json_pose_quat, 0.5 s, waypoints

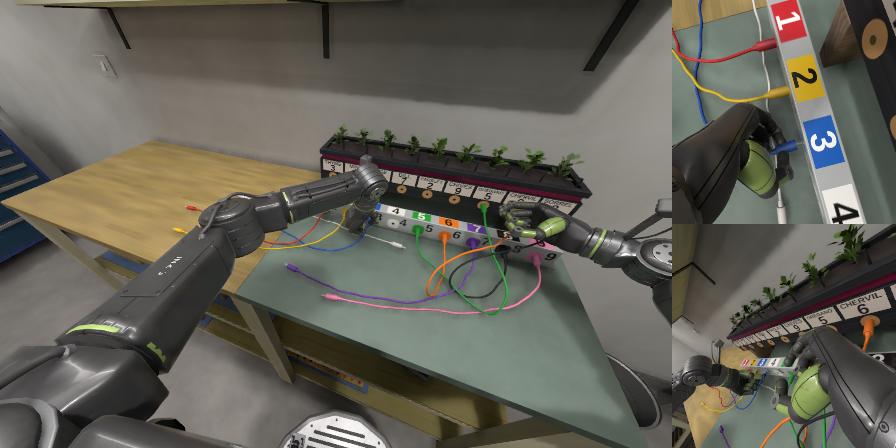R 532 -263 182, -2 98 -21, 100 2 -1, 9, tips 17 30 106, 18 65 108, 6 43 74, -9 40 66, -21 39 59. L 625 13 30, 34 -53 -78, -2 -83 55, 0, tips 15 -36 106, 18 -59 108, 6 -45 64, -10 -43 57, -22 -42 51. Base. Camera 104 14 505, 72 15 -68, 20 -98 0
{"right": {"position": [0.532, -0.263, 0.182], "rotation": [0.451, -0.547, -0.552, -0.439], "gripper": 0.009, "thumb": [0.017, 0.030, 0.106], "index": [0.018, 0.065, 0.108], "middle": [0.006, 0.043, 0.074], "ring": [-0.009, 0.040, 0.066], "little": [-0.021, 0.039, 0.059]}, "left": {"position": [0.625, 0.013, 0.030], "rotation": [0.286, 0.942, 0.040, 0.169], "gripper": 0.000, "thumb": [0.015, -0.036, 0.106], "index": [0.018, -0.059, 0.108], "middle": [0.006, -0.045, 0.064], "ring": [-0.010, -0.043, 0.057], "little": [-0.022, -0.042, 0.051]}, "base": [0.000, 0.000, 0.000]}

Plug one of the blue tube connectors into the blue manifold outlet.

{"right": {"position": [0.531, -0.263, 0.182], "rotation": [0.451, -0.548, -0.552, -0.439], "index": [0.017, 0.064, 0.108], "ring": [-0.010, 0.040, 0.065], "little": [-0.022, 0.039, 0.059]}, "left": {"position": [0.640, 0.010, 0.032], "rotation": [0.286, 0.942, 0.041, 0.170], "gripper": 0.001, "thumb": [0.022, -0.060, 0.090], "index": [0.024, -0.035, 0.089], "middle": [0.006, -0.044, 0.063], "ring": [-0.010, -0.044, 0.056], "little": [-0.021, -0.041, 0.052]}}
